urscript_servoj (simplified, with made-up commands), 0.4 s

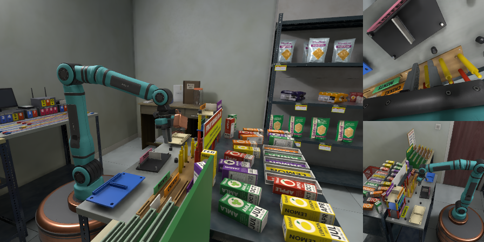R joints -39 -8 114 -3 67 20, 483 328 121, 13 5 -99, -33 94 1, 19. Base. Camera 1304 -169 458, -79 56 -24, 57 82 1
servoj([-0.6778, -0.1391, 1.9814, -0.0462, 1.1637, 0.3558])
rq_move(210)
set_base([0.000, 0.000, 0.0000])

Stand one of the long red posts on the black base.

servoj([-0.7417, -0.0630, 1.8645, -0.1900, 1.1458, 0.7770])
rq_move(157)
set_base([0.000, 0.000, -0.0001])
